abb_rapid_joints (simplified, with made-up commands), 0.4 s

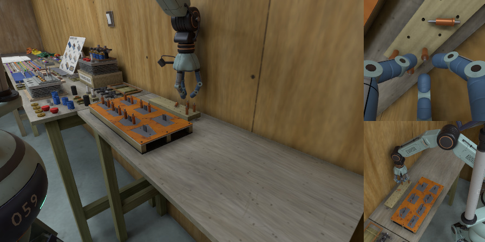R joints -50 49 76 -8 51 4, 377 468 50, 0 0 -100, 64 77 0, 23, tips 0 -19 147, 17 10 147, -17 10 147. Torso joints 279. Base. Camera 343 -292 289, 2 91 -42, 100 -3 -2
MoveAbsJ [-49.6,48.8,75.6,-7.7,50.8,3.9], v10, fine, tool0;
g_MoveTo 23.0;
Set_thumb [0.0,-19.2,146.5];
Set_index [17.0,9.9,146.5];
Set_middle [-17.1,9.5,146.5];
Set_torso [278.7];
Set_base [0.0,0.0,0.0];

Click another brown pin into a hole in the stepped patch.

MoveAbsJ [-49.6,49.1,75.6,-7.8,50.0,3.8], v10, fine, tool0;
Set_thumb [0.0,-19.3,146.5];
Set_index [17.6,10.5,146.3];
Set_middle [-17.3,9.5,146.5];
